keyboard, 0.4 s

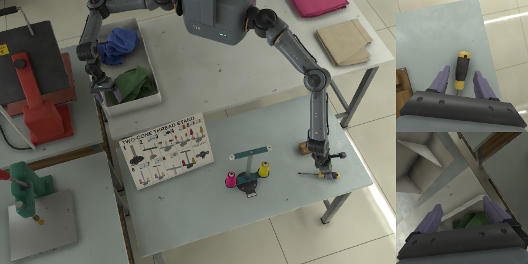R -514 1644 1158, 19 94 -27, -97 23 12, 94. L 566 1845 832, 39 92 -5, -13 0 -99, 56. Base. Camera 1899, -4 86 50, 100 4 0

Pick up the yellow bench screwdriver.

L> d2 f28
